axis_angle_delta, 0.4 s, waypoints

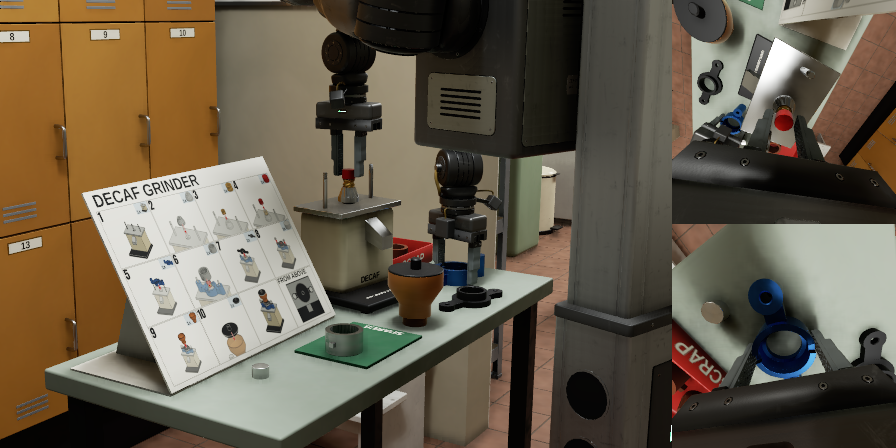R 454 -258 16, 0 0 -100, -100 -3 0, 74. L 523 -44 232, -1 0 -100, 92 39 -1, 31. Base. Camera -814 1095 510, 75 -62 -21, -64 -77 0

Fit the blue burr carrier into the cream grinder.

right position: 0.0 0.0 0.1; rotation: 0.04 -0.99 -0.13 0.1; gripper: 6.8
left position: 0.0 0.0 0.0; rotation: 0.00 0.00 1.00 57.9
base: 0.0 0.0 0.0
